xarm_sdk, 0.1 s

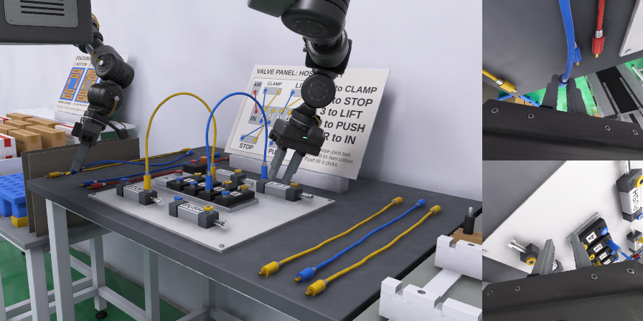R 485 -319 77, -21 31 -93, -89 34 31, 29. L 262 199 43, -49 -4 -87, -43 -86 29, 15. Camera -284 -935 345, 70 67 -23, 69 -72 1
right.set_servo_cartesian([485.3, -319.0, 76.7, 161.4, 11.6, -115.1])
right.set_gripper_position(226)
left.set_servo_cartesian([262.3, 199.2, 42.5, 161.7, 23.9, -34.4])
left.set_gripper_position(112)

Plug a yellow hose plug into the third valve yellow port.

right.set_servo_cartesian([447.9, -356.3, 71.5, 158.4, -1.6, -123.9])
left.set_servo_cartesian([268.3, 174.0, 49.0, 159.4, 11.6, -42.2])
left.set_gripper_position(0)
